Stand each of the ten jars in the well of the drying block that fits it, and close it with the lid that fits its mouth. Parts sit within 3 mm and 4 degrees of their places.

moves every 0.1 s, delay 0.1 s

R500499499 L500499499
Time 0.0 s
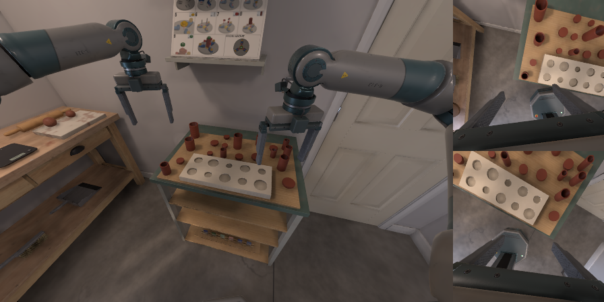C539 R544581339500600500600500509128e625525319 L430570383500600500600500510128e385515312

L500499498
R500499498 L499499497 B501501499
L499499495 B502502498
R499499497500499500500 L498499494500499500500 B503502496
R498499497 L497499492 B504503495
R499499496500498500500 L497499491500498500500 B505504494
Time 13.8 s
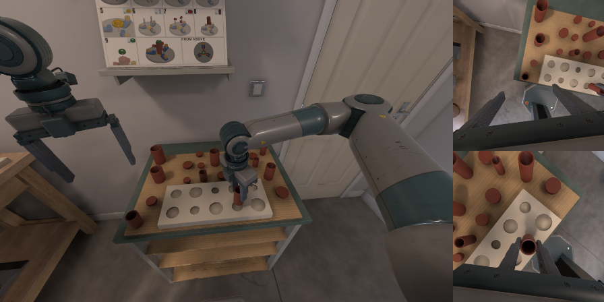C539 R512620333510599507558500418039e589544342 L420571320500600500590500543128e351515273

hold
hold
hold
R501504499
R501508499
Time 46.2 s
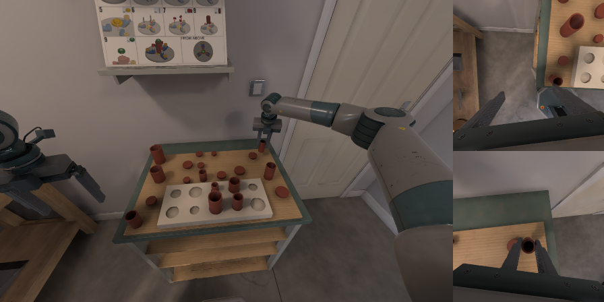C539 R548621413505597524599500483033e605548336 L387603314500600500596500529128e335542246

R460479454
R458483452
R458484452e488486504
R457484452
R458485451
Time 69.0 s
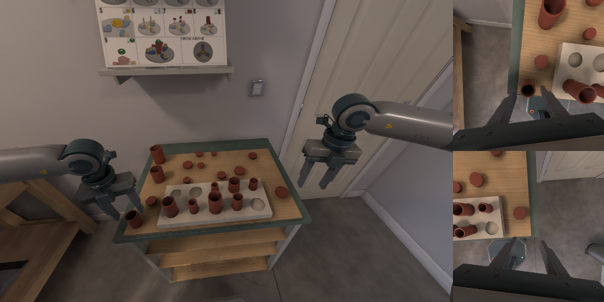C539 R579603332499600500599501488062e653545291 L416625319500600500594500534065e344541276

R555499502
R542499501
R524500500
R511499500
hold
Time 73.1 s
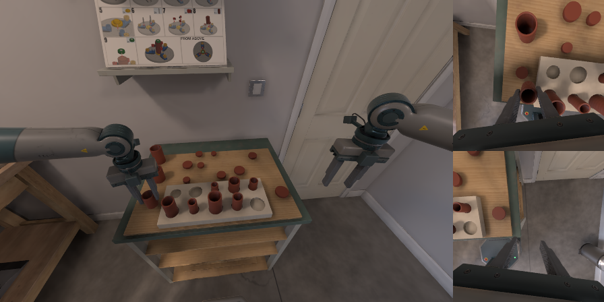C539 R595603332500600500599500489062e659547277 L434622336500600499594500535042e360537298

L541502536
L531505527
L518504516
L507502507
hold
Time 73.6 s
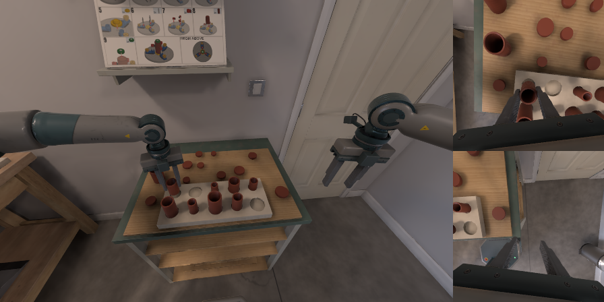C539 R595603332500600500599500489062e659547277 L447623347500600499594500535042e372538310

hold
hold
hold
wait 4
L498504498
L498509497
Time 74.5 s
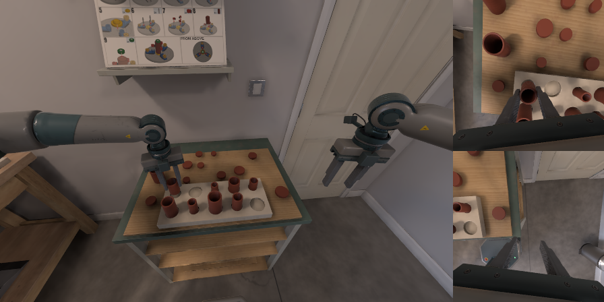C539 R596603332500600500599500489062e659547277 L447623347500600500594500535042e372538310

L498512497
L498512499
L499510499
L499509499
L499507499
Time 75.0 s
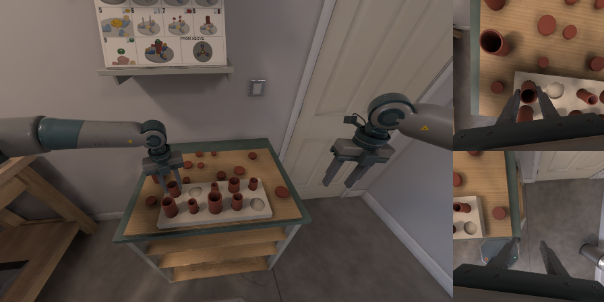C539 R596603332500600500599500489062e659547277 L446628347500600500594500535042e372541310

L499505499
hold
hold
hold
L499500499500501500517
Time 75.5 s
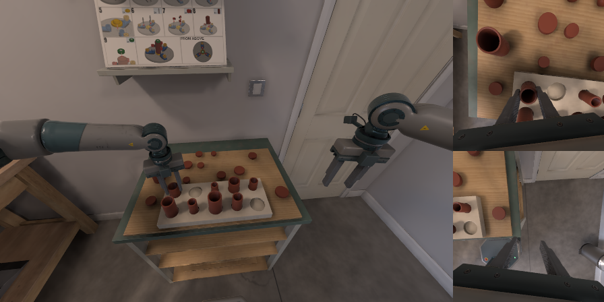C539 R595603332500600500599500489062e659547277 L446630347500600500594500535042e372542310

hold
hold
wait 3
L500488499e503491501
L500476499
L497461502
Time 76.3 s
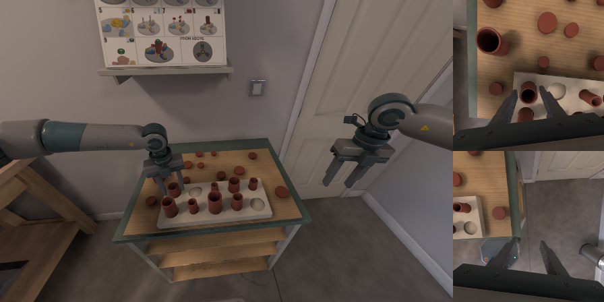C539 R596603332500600500599500489062e659547277 L446629347500600500594500534059e372540310

L492456505500499500518
L481465516
L471481525
L461498534500500500500
L456507539e493507495
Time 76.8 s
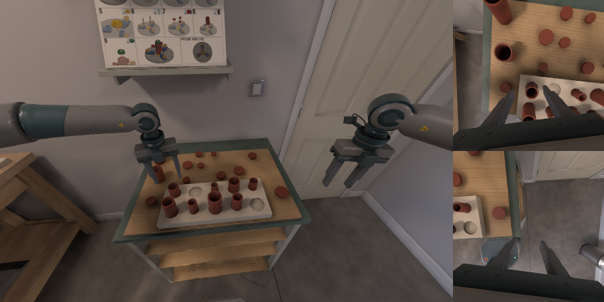C539 R595603332500600500599500489062e659547277 L440615354500600500594500535077e369535307

L453512541
L455513540
L463513533
L472513524
L484510513
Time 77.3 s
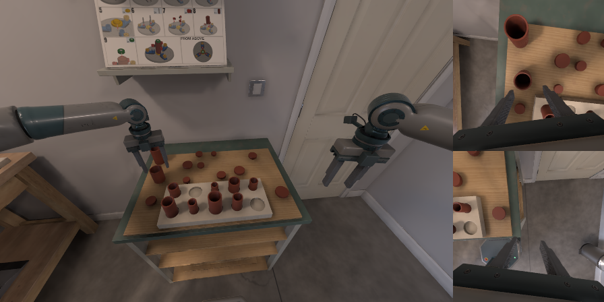C539 R596603332500600500599500489062e659547277 L422620370501600499594500535077e368539306

hold
hold
hold
hold
hold
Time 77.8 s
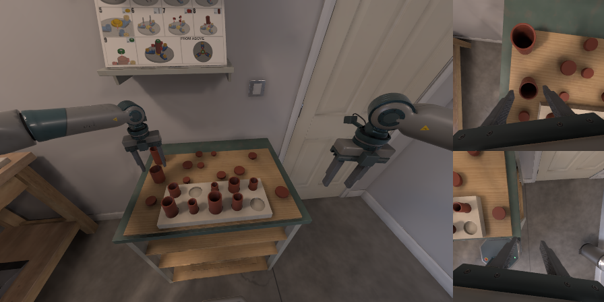C539 R596603332500600500599500489062e659547277 L419622373500600500594500535077e368540306

L499507499
L500515498
L500521498
L500522498
L499517499
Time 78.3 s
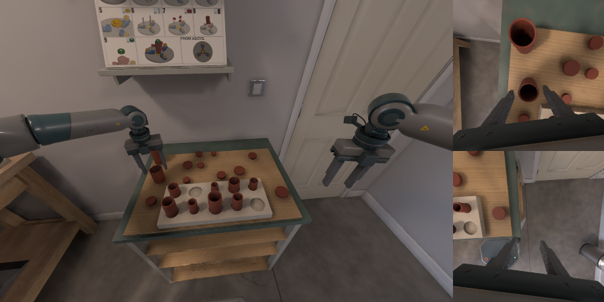C539 R596603332500600500599500489062e659547277 L419629373500600500594500535077e368544307

L499512499
hold
hold
hold
L500499499500500500475
hold
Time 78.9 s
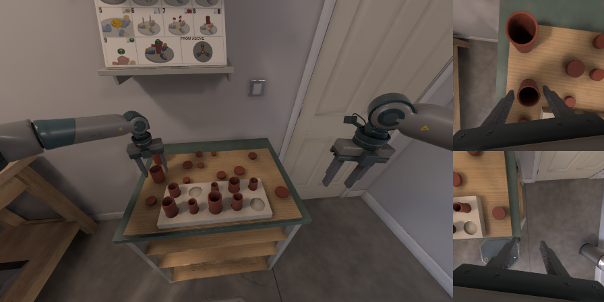C539 R596603332500600500599500489062e659547277 L419632373500600500594500535077e368545307

hold
hold
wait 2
L500489498
L502478497
L510463494e502479499
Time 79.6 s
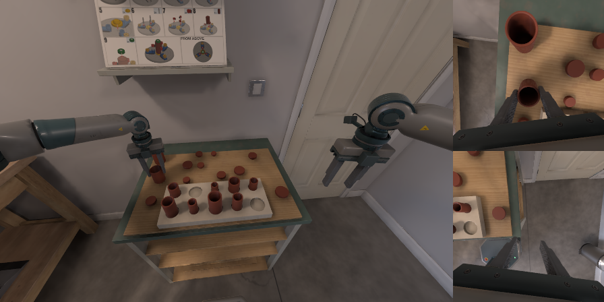C539 R596603332500600500599500489062e659547277 L419630373500600500594500535054e368544307

L519455489
L531455484
L539460480
L547469477
L550476475
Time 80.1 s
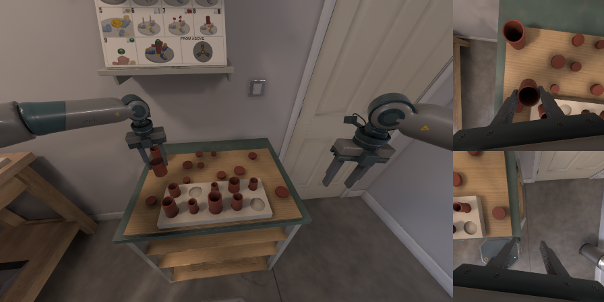C539 R596603332500600500599500489062e659547277 L430613367500600500594500535054e371534308

L552483473e523485515
L553487473e525486516
L554494473e530489519
L553503473
L548517476
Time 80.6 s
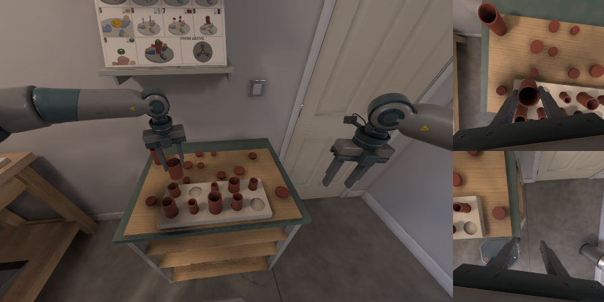C539 R596603332500600500599500489062e659547277 L454607356499600500594501535054e382528315

L539529480
L525534486
L512531492
L503520496
hold
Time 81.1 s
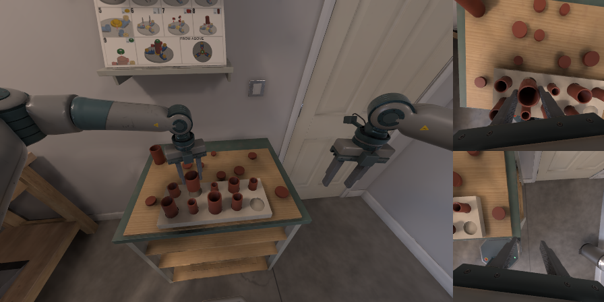C539 R595603332500600500599500489062e659547277 L467619349500600500594501535054e389535321

hold
hold
L500504499
L499508500
L499512499
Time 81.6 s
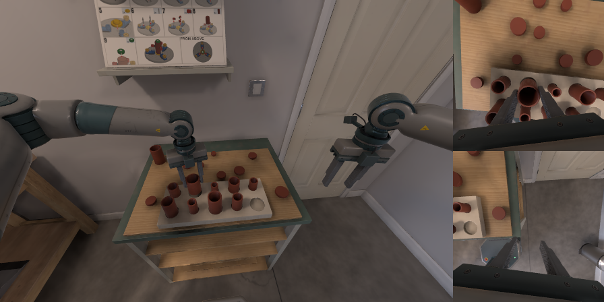C539 R595603332500600500599500489062e659547277 L467622349500600500594500535054e389536321

L499511499
L499509499
L499508499
L499506499e501502501
L499505499
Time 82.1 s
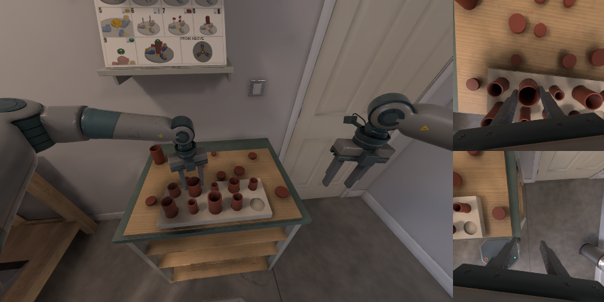C539 R595603332500600500599500489062e659547277 L467626349500600500594500535054e389539321

L499502499
hold
hold
L499500499501500500517
hold
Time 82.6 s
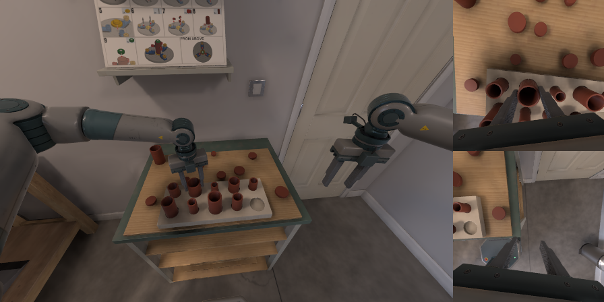C539 R595603332500600500599500489062e659547277 L467627349500600500594500535069e390538322

hold
hold
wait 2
L500487499
L499474499
L495458503
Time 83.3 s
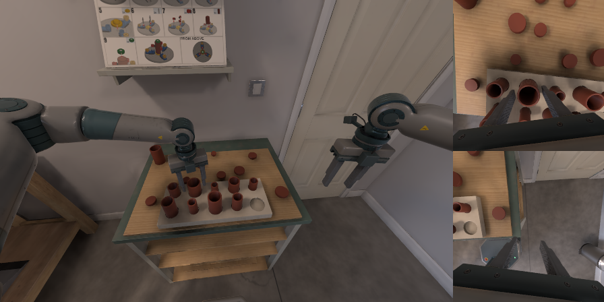C539 R595603332500600500599500489062e659547277 L467624349500600501594500535071e389537321

L488452508501501501509
L476462521503502501500
L464478533506503502500e485488488
L453493543507503503500
L450498547508503503500
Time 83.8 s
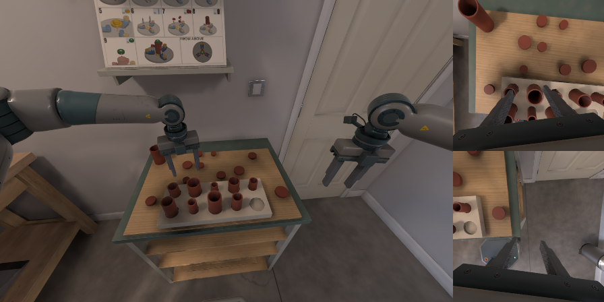C539 R595603332500600500599500489062e659547277 L457611360498600506595500532080e383529316

L448501548508503503500
L449501547509503503500
L448501547509503503500
L448501548510503503500
L448502548509503503500e490508494
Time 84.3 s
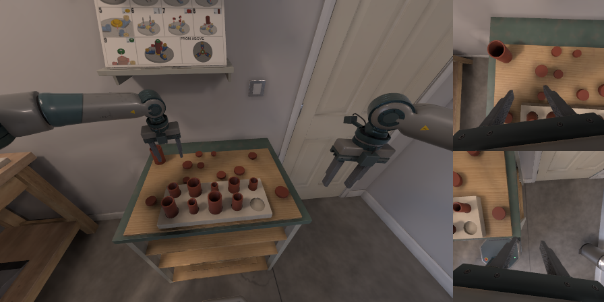C539 R596603332500600500599500488062e659547277 L435611382495598518596500527080e376533312

L448503548509503503500e493507496
L449505548509503502500
L452507546509503502500
L459510538508503502500
L469511528507502502500
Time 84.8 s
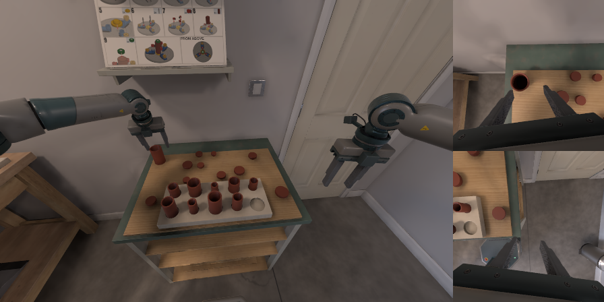C539 R596603332500600500599500489062e659547277 L413614402493595530597500523080e373537310

L482509515
L493504506
hold
hold
hold
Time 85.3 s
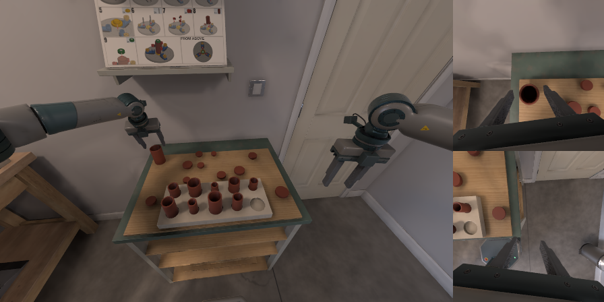C539 R596603332500600500599500489062e659547277 L409616407492594534598500522080e372540310

hold
hold
L500507498
L500515498
L500522498
L500522498
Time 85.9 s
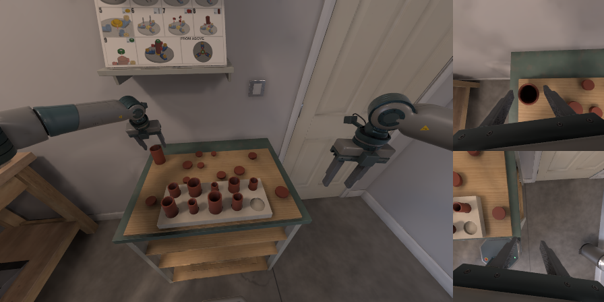C539 R596603332500600500599500489062e659547277 L409621406492594534598500522080e373542311

L499517499
L499511498
L499505499
hold
hold
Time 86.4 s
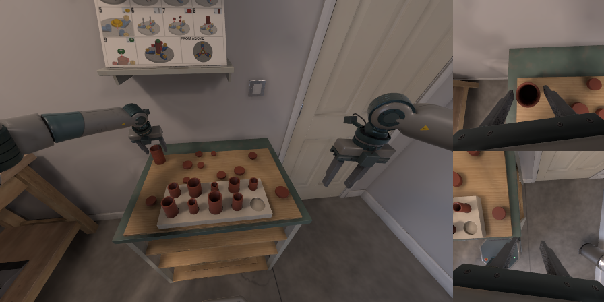C539 R596603332500600500599500489062e659547277 L409626406492594534598500522080e373545311

hold
L500499499500500500475
hold
hold
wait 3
L502488497
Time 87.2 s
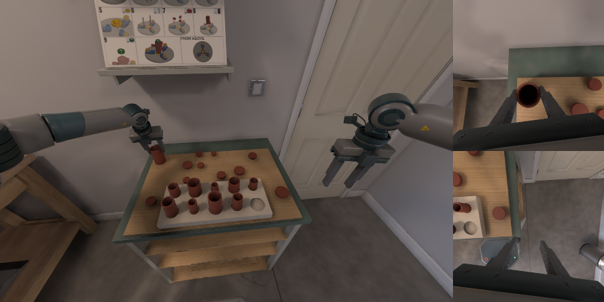C539 R596603332500600500599500489062e659547277 L409626406492594534598500522057e373545311

L507477494
L519466487
L533463479
L545466473e508475502
L551471470
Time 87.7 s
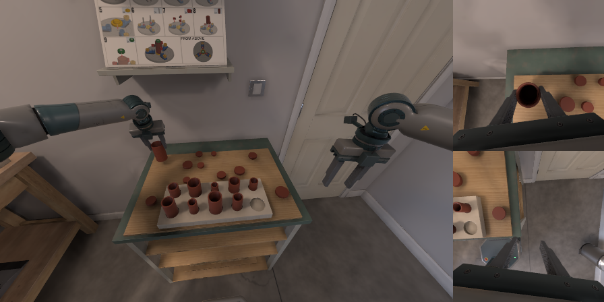C539 R596603332500600500599500489062e659547277 L419614400492594534598500522057e373537310

L554478469
L555482468
L556486467
L555487466
L556488466
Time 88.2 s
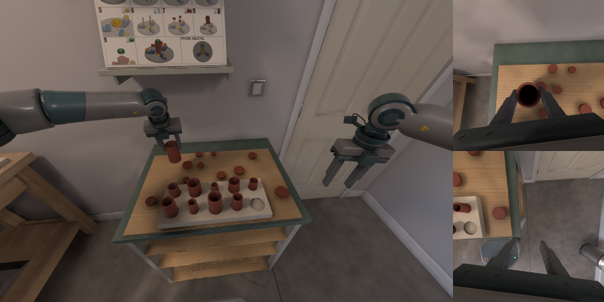C539 R596603332500600500599500489062e659547277 L443606387492594534598500522057e380529314

L556488467
L555488467e531486515
L555489467e535485515
L555489466
L556489467
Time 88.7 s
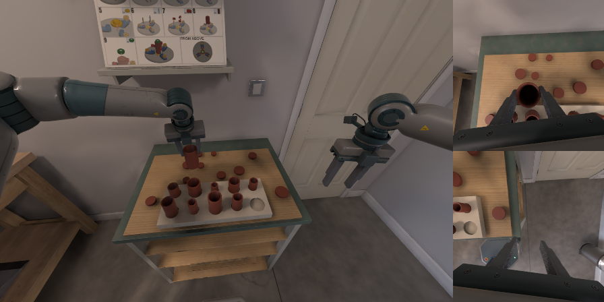C539 R595603332500600500599500489062e659547277 L468602372492594534598500522057e395523320

L556488467
L555488467
L555488466
L555488466
L556489466e553486508
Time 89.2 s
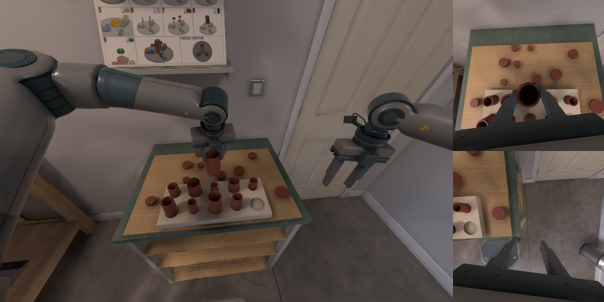C539 R595603332500600500599500489062e659547277 L492597358492594534598501522057e415517326

L555491467
L556494467
L555499467
L554508467
L551518469
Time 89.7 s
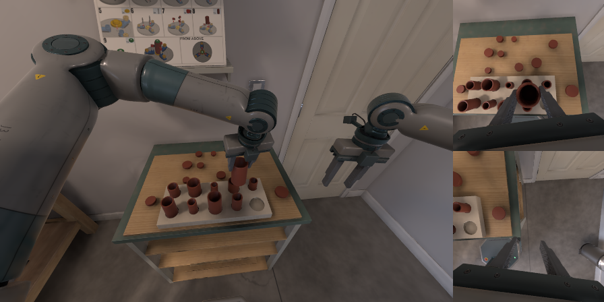C539 R595603332500600500599500489062e658547277 L517596344492594534598501522057e440514328

L544532473
L534542479
L520543486
L509537493
L503522496
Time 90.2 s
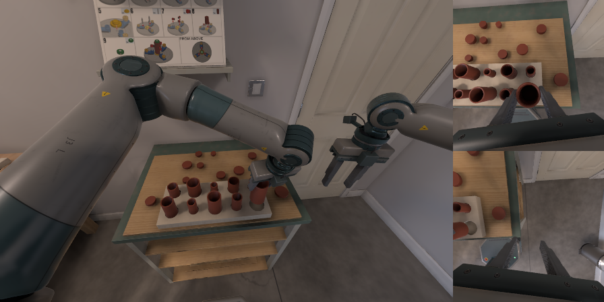C539 R595603332500600500599500489062e658547278 L531612336492594534598501522057e456524329

hold
hold
L499499499
hold
hold
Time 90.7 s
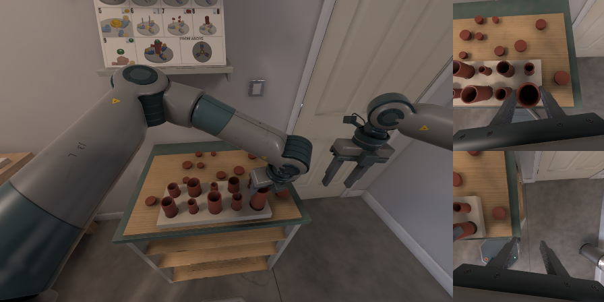C539 R595603332500600500599500489062e658547278 L531615335492594534598500522057e457526330

hold
hold
L498498499
hold
hold
L499498499
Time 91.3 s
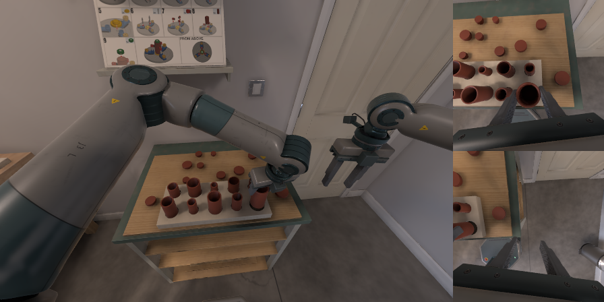C539 R595603332500600500599500489062e658547277 L531615336492594534598500522057e457526330

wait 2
L500503499
L500508499
L499512499
L499511498
L499510498
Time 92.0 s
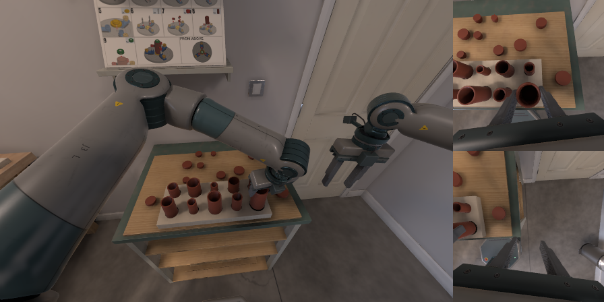C539 R595603332500600500599500489062e658547277 L531619336492594534598500522057e458528330

L499508498
L499506499
L499504499
hold
hold
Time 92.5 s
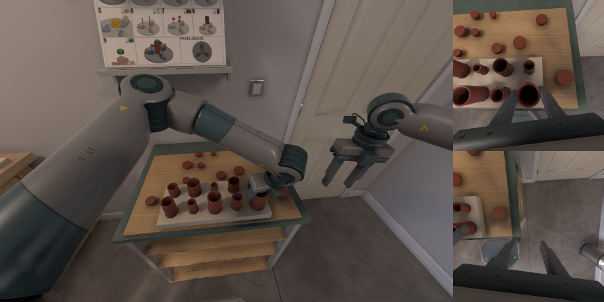C539 R595603332500600500599500489062e658547278 L531622336492594534598500522057e458530331

L499500499500500500517
hold
hold
hold
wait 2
L499488499
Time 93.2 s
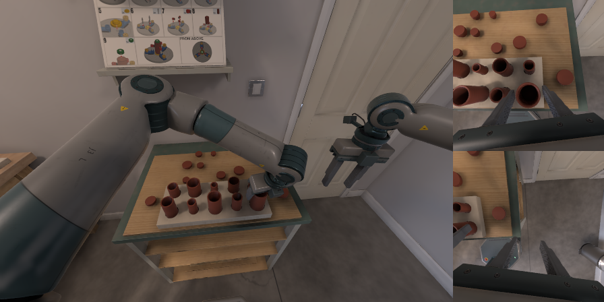C539 R595603332500600500599500489062e658547278 L531622336492594534598500522074e458530331

L499476499
L497460501e492474495
L494452504499500499494e486471494
L486456512497500499500
L478469521494500498500
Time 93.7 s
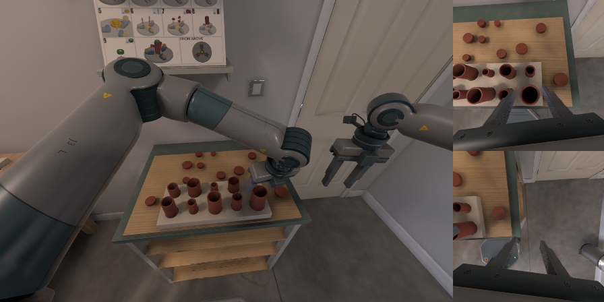C539 R595603332500600500599500489062e658547278 L529607338493594533598500522068e453520329

L470491531492500498500
L465509537491500498500
L463522539490500498500
L463526538491500498500
L463527538491500498500
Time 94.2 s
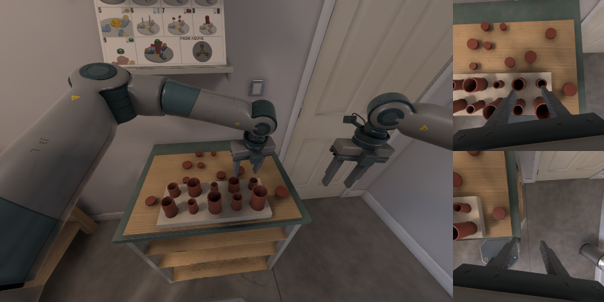C539 R595603332500600500599500489062e658547277 L515609353496598519598500522068e435527332

L463528537491500498500
L464530537491500498500
L465532536492500498500
L467535534493500498500
L470537530493500498500
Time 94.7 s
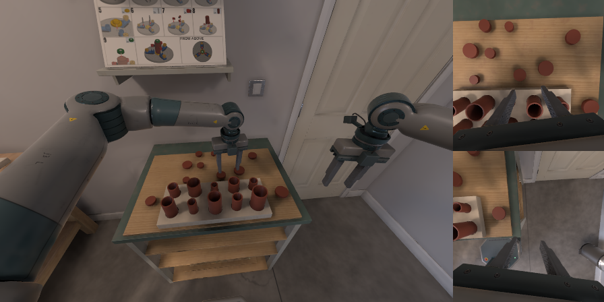C539 R595603332500600500599500489062e659547277 L500623370499600505598500522068e424541333

L478536521495500498500
L486530513
L493518505
L497507502
L499501499500500500500
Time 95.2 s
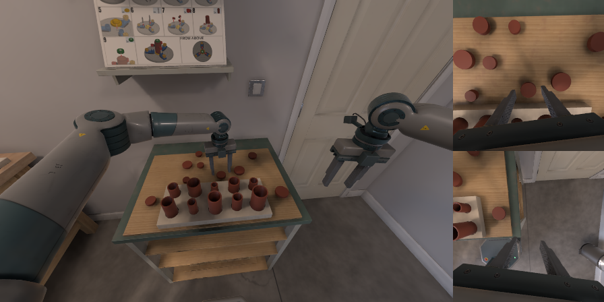C539 R595603332500600500599500489062e659547277 L494635376500600500598500521068e422550333

hold
hold
L499505498
L499511498
L499513497
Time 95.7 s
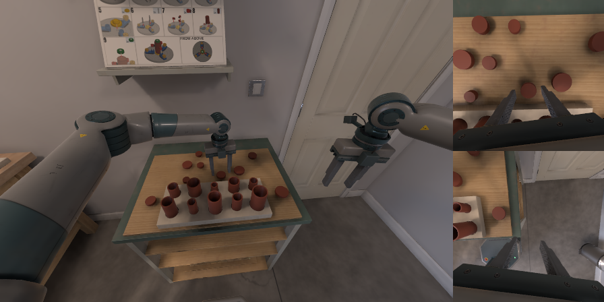C539 R595603332500600500599500489062e659547277 L494637376500600500598500521068e422552333

L499510498
L499505499
hold
L500500499
hold
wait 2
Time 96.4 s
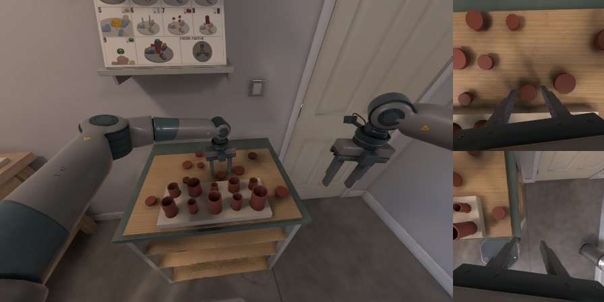C539 R595603332500600500599500489062e659547277 L495640376500600500598500522068e423553333

hold
hold
hold
L500499498
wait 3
L499499499500500500475
hold
hold
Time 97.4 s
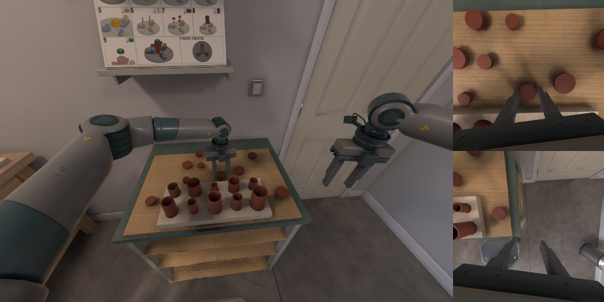C539 R595603332500600500599500489062e659547277 L495640376500600500598500522045e423553333

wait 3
L498486498
L497473496e497481499
L491456491e488472497
L485447483e479467494
L475447474e468466490
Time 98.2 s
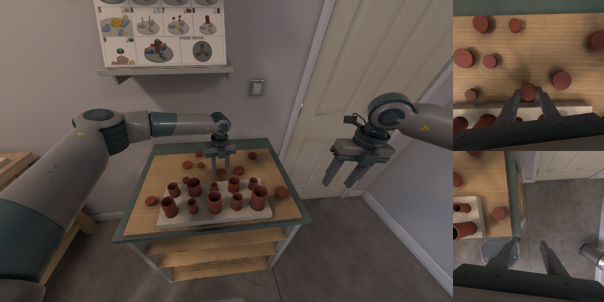C539 R595603332500600500599500489062e658547277 L493630374500600500598500521045e418545332

L468453465e460468486
L461464458e452475482
L458472453
L455481450
L454487449
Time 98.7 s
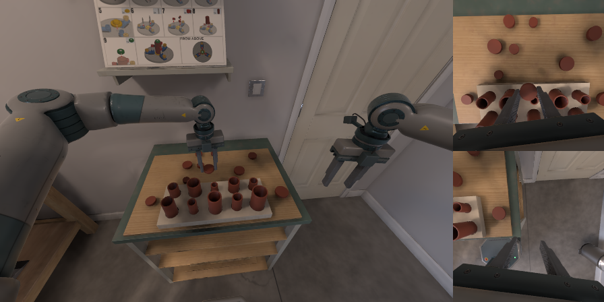C539 R595603332500600500599500489062e659547277 L478613358500600501598499521045e398534325

L453491449
L453493449
L453495449e451494466
L454497450e454497465
L460500457
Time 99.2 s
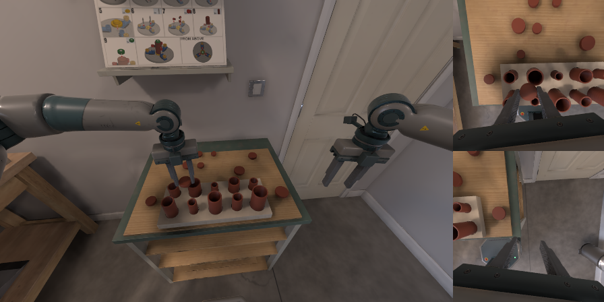C539 R595603332500600500599500489062e659547277 L458610337500600501598499521045e375531311

L469502466
L482503480
L492502490
hold
hold
